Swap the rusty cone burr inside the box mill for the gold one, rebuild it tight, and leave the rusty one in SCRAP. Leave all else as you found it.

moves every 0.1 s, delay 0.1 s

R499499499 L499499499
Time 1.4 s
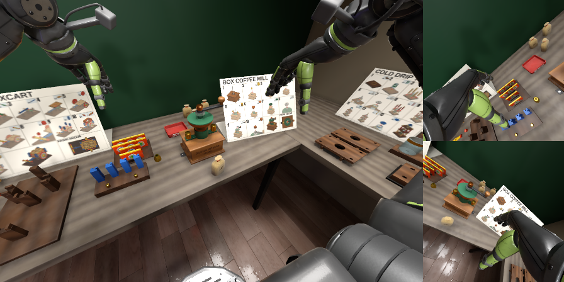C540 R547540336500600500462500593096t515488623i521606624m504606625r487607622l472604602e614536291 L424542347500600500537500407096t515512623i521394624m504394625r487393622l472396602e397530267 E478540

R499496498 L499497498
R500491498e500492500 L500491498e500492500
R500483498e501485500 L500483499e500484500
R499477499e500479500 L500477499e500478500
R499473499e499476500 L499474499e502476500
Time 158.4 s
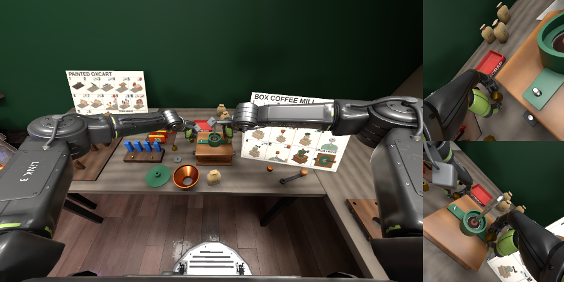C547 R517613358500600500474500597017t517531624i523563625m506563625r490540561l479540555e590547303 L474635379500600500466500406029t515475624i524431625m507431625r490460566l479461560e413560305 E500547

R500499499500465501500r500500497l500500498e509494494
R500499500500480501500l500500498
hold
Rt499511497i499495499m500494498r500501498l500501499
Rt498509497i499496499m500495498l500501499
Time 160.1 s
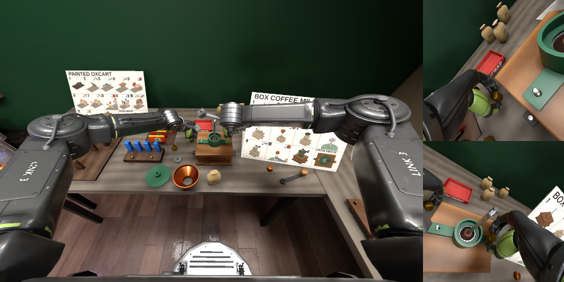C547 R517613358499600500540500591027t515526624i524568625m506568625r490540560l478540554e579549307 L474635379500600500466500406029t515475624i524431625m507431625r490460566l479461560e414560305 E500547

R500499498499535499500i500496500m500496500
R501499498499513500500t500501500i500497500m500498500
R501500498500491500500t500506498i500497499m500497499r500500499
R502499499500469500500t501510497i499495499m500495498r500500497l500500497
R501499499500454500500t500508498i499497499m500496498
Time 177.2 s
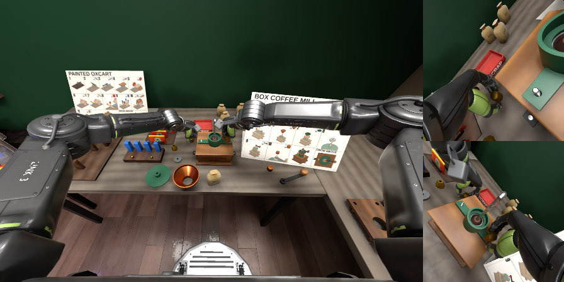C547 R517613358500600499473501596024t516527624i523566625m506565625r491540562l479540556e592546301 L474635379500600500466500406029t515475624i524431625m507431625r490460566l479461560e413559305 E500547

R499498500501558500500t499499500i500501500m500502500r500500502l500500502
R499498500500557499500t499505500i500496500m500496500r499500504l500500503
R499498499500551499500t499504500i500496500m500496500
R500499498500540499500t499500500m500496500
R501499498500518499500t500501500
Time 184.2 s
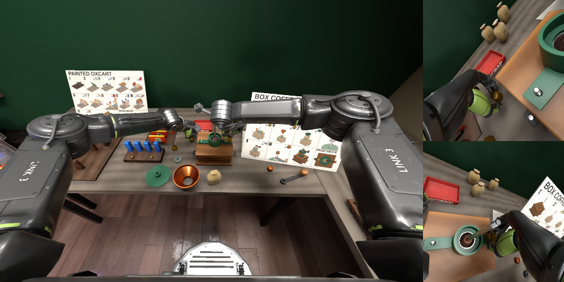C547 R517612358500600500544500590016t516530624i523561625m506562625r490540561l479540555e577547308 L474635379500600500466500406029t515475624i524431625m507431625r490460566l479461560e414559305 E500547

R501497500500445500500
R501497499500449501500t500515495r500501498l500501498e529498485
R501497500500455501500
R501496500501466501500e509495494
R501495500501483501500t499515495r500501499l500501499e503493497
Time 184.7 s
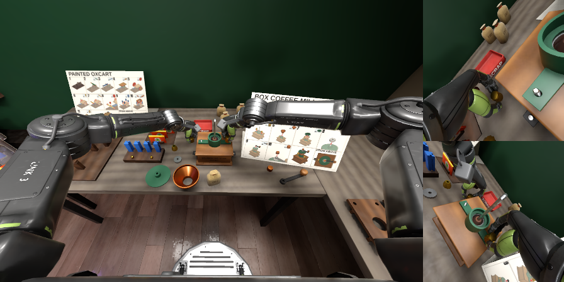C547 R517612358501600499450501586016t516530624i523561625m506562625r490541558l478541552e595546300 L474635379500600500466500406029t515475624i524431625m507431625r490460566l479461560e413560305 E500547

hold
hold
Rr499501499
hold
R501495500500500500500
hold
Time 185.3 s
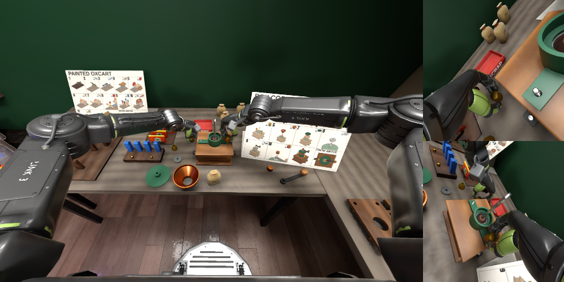C547 R517611358500600500437500578016t516531624i524561625m506562625r490542556l478542551e596544299 L474635379500600500466500406029t515475624i524431625m507431625r490460566l479461560e413559305 E500547

Rt498514496
R501496501500502500500t498509498i499495499m500496499
R500499501500506501500t500502500i500499500m500499500
R500501500500514500500t500499500i500502500m500502500e496504503
R501501500500527500500t500497500i500505500m500504500
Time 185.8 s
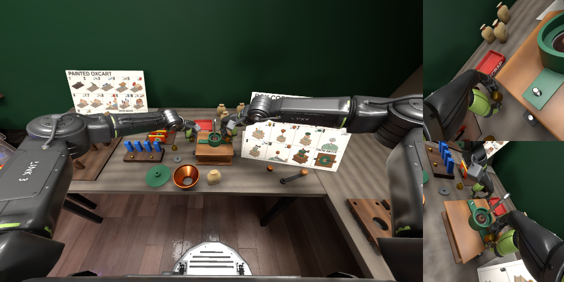C547 R517612358499600500442499581018t516529624i524561625m506563625r490542556l478542551e596544299 L474635379500600500466500406029t515475624i524431625m507431625r490460566l479461560e413559305 E500547

R500501500500538500500t500497500i500505500m500504500
R499500499500548500500m500503500
R499499499500555500500i500503500m500502500r500499502l500499501
R499499499500559500500
R499499499500559499500t500506500i500495500m500495500r500498510l501497509
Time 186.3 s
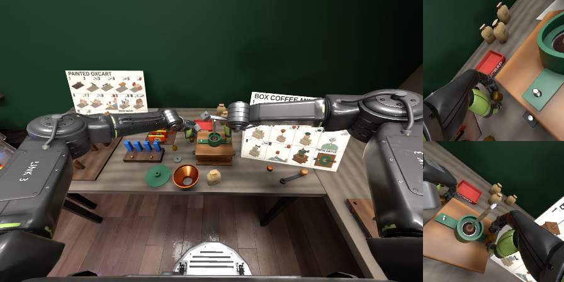C547 R517612358499600500521500598027t515526624i524568625m506568625r490542557l478541551e585545305 L474635379500600500466500406029t515475624i524431625m507431625r490460566l479461560e413559305 E500547

R499500498500552499500i500495500l501498508
R500500497499543499500t500501500i500495500m500495500
R501499498499526499500t500503499i500499500m500500499
Rt501509497i499498499m500497498r500500499l500500499
R501499498500502500500t501515496i499495498m500494497r500500497l501500497
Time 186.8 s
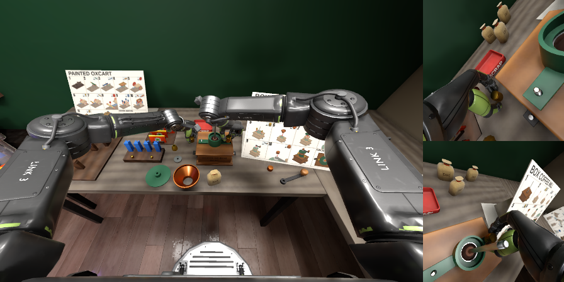C547 R517612358500600500582500558020t515528624i524563625m506564625r490540566l479539560e565548310 L474635379500600500466500406029t515475624i524431625m507431625r490460566l479461560e414559305 E500547

R501498498500500500500t501517495i499494498m500493497
R501497499500496500500t501514496r500500497l501501497
R501496499500490500500t501515495i499494498m499492497r500500497
R501496499500475500500l501500498
R502496499500459500500t500515495i499493498r500500497l500500498
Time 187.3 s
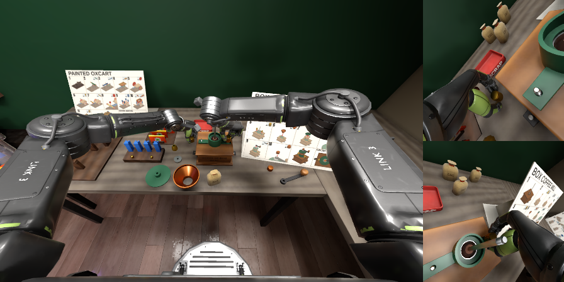C547 R517612358500600500575500567016t516531624i523562625m506563625r490540562l479540555e566547310 L474635379500600500466500406029t515475624i524431625m507431625r490460566l479461560e414559305 E500547

R502496499500449500500l500500498
R501496500500444500500
R501497500500443501500t499516495r500501497l500501498
R501497500500445501500e536497483
R501497500501451501500
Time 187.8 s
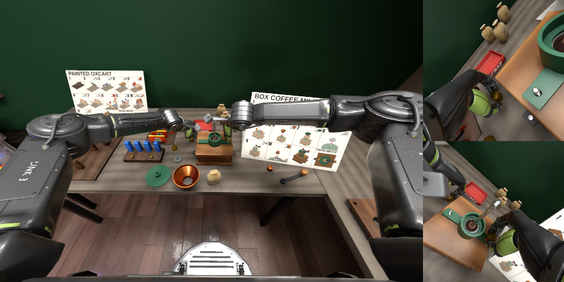C547 R517612358500600499486501599016t516531624i523561625m506562625r490540558l478540552e587545304 L474635379500600500466500406029t515475624i524431625m507431625r490460566l479461560e413559305 E500547

R501497500501457501500e517497490
R501496501501470501500t498516495i499494498r500501499l500501499
R501495501501487501500e502495498
Re499496500
R500495501r500502499
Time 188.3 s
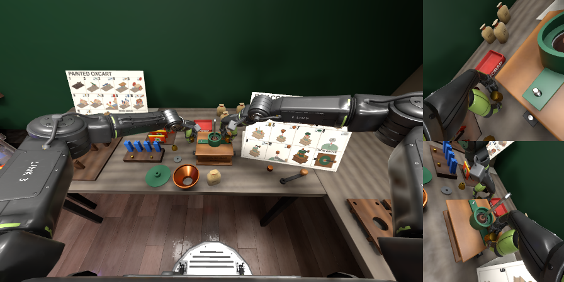C547 R517612358500600500437500577016t516531624i523562625m506563625r490542556l478542551e595543299 L474635379500600500466500406029t515475624i524431625m507431625r490460566l479461560e413559305 E500547

hold
hold
R500498501500504500500t498511497i499496499m500495498
R500501501500511500500t499503499i500499499m500498499r500499500
R500501500500524500500t500499500i500502500m500501500e496511504
R501500500500536500500t501497500i500504500m500504500e492516507
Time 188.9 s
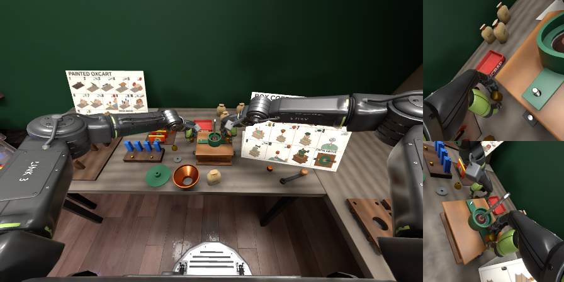C547 R517612358500600500446500584018t516530624i523562625m506563625r490543556l478542551e595543300 L474635379500600500466500406029t515475624i524431625m507431625r490460566l479461560e413559306 E500547

R501500501500546500500t501496500i500505500m500504500
R500499500500553500500i500503500
R498499498500557500500
R498499499500559499500t499502500i500501501r500499502l500499502
R499499498500554499500t499505500i500497500m500496500r500498510l501497509
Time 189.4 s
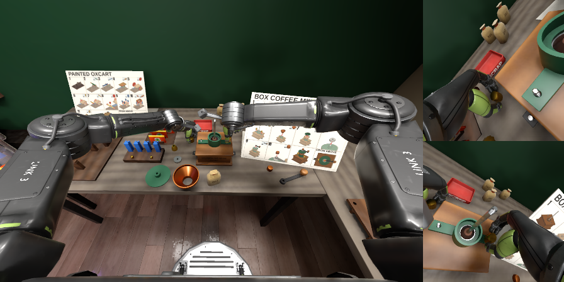C547 R517612358499600500536501593027t516526624i523567625m506567625r490542556l478542551e582547306 L474635379500600500466500406029t515475624i524431625m507431625r490460566l479461560e414560305 E500547

R499499498500546499500i500496500
R500499498500531499500t499500500i500496500m500496500
R501499498500514499500t500499500i500496501m500496501
Rt500502499i500501500m501500500
Rt501510498i500499499m500498499r500500499l500501499
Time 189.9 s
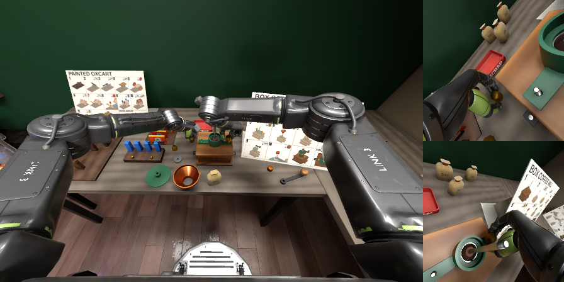C547 R517612358500600501582500557021t515527625i524562626m506563626r490540566l479539560e565550310 L474635379500600500466500406029t515475624i524431625m507431625r490460566l479461560e414559305 E500547

R500498499499497500500t501516496i499496498m500495497r500500497l501500497
R500496499500493500500t501517495i499494498m499493497
R501496499500481500500i499493498m500492496r500500497l501500497
R501496500500464501500i499492498m500491497r500500497l501500497
R501496500500451501500t501515496
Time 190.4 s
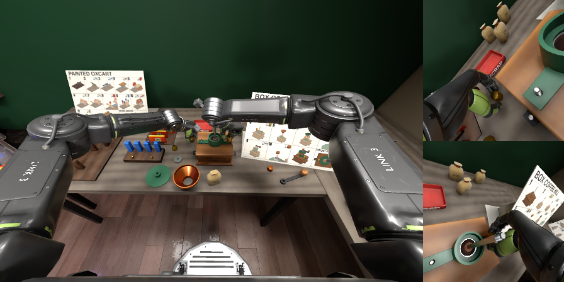C547 R517612358500600500568500574017t515531624i523562625m506563625r490540562l479539556e568549310 L474635379500600500466500406029t515475624i524431625m507431625r490460566l479461560e414559305 E500547

R502498499500444500500i499493498r500500497l500500498
R501499499500443500500
R501500499500445500500t501516495i499494498m499492496r500501497l500500498
R501499499500449501500e529498485
R500499499500455501500
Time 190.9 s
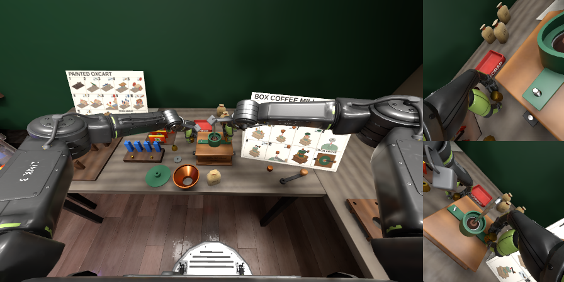C547 R517612358501600499473501596016t515531624i523561625m506563625r491540558l479539553e590547302 L474635379500600500466500406029t515475624i524431625m507431625r490460566l479461560e413559305 E500547

R500497500501466501500r499501499l500501499e509495494
R500497500501482501500
R500496500
Rm500492497r500501499l500501499
hold
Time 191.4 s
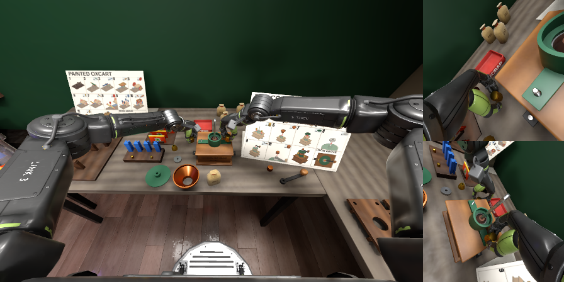C547 R517611358500600500437500578016t515531624i523561625m506563625r490541557l479540552e596544299 L474635379500600500466500406029t515475624i524431625m507431625r490460566l479461560e413559305 E500547

hold
R500492499
R500485498
R500478498500503500500
R501473498500506500500
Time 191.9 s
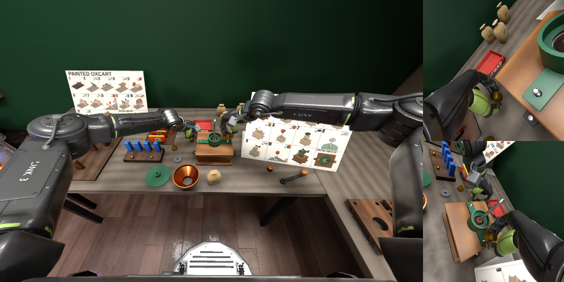C547 R517607358500600500438500578016t515531624i523562625m506563625r490542556l478541551e596543299 L474635379500600500466500406029t515475624i524431625m507431625r490460566l479461560e413559305 E500547

R501463497500509500500e500478495
R501454496500512500500e498473494 L500497499
R502449494500514500500e497472493 L500491499
R504448491500514500500e498472491 L500483498t500506500i500494500m500494500
R507450488500514500500 L501475496499497496500t500518500i500482500m500482500
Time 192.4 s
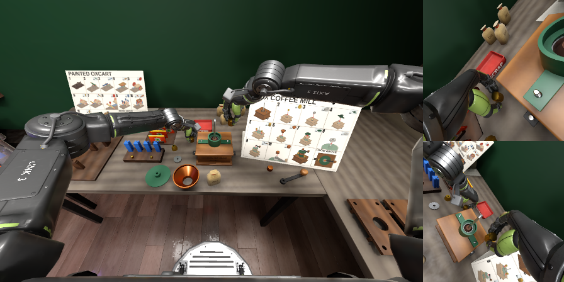C547 R518584356499600501455499589016t515531624i523562625m506563625r490542556l478541551e596531295 L474633379500600500466500406029t515475624i524431625m507430625r490460566l479461560e413559305 E500547

R509456484500513500500 L503470493498494491500t500521500i500479500m500479500
R510470481500511500500 L506467488498493488500t500516500
R511485480499509500500 L510466483498492486500e483489491
R511505480499509499500 L513467480497491485500e486489492
R511523482500510499500e507503495 L515469479497490485500e486492491
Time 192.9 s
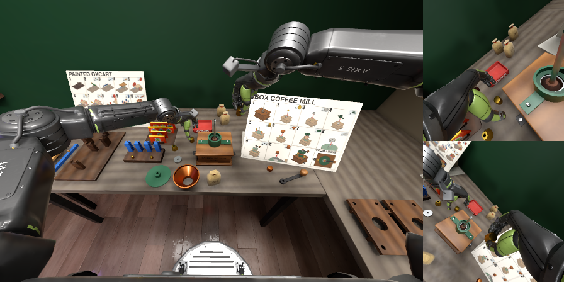C547 R524569348499600501476499597016t515531624i523562625m506563625r490542556l478541551e599521289 L478616373520598498478503403073t515497625i524409625m507409625r490460566l479461560e406554302 E500547

R510538484500512500500 L517473477497491485500e486497491
R508544487500514500500 L519473478497491485500e491496494
R506552489499514500500 L521481478497492486500
R504551491500514500500 L524485481498493488500
R502551493500515500500 L525494487498495493500
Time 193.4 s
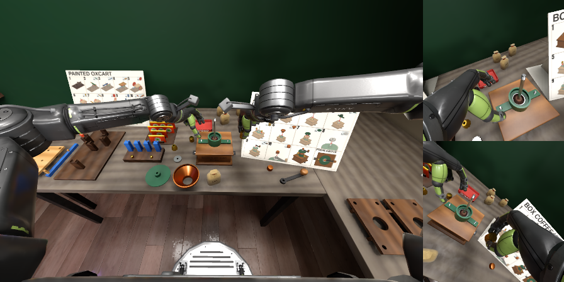C547 R528592341499600500500500600016t515531624i523562625m506563625r490542556l478541551e601525290 L489602362546589499495501400073t515498624i524409625m507409625r490460566l479461560e400550298 E500547

R502551495500515500500 L525503492499498497500
R502552496500515500500 L521508496
R501550497500514500500e480526519 L516507498
R500543498500512500500 L508504498
R500535498501511500500
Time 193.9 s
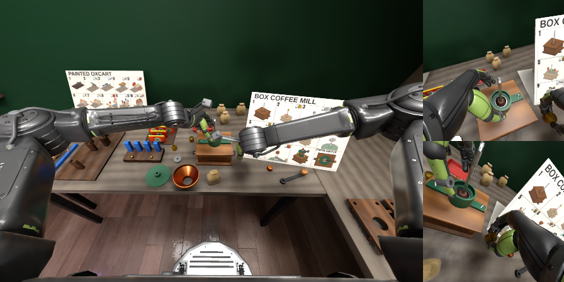C547 R529620339500600500527500596016t515531624i523562625m506563625r490542556l478541551e593539300 L501605359550587499498500400073t515498624i524409625m507409625r490460566l479461560e405554302 E500547

R499527498501507500500
R500519499500503500500
R500515499
R500512499500501500500
R500507499
